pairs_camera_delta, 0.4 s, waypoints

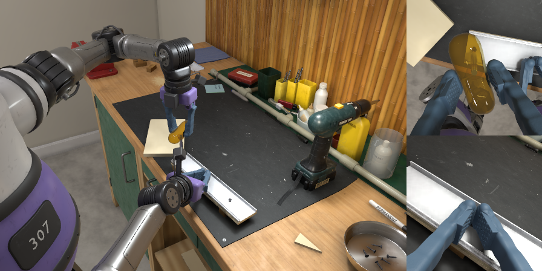R 1 105 942, 45 -16 88, 88 26 -40, 0. L -61 -19 966, 2 84 55, 89 24 -39, 31. Camera 1513, 0 -83 -55

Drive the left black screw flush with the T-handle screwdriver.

R: position x=+1 y=+12 z=+7 rotation rx=-0.9 ry=-0.3 rz=+1.1 | L: position x=+1 y=+0 z=+1 rotation rx=-0.1 ry=-33.5 rz=-21.9 grip=-30
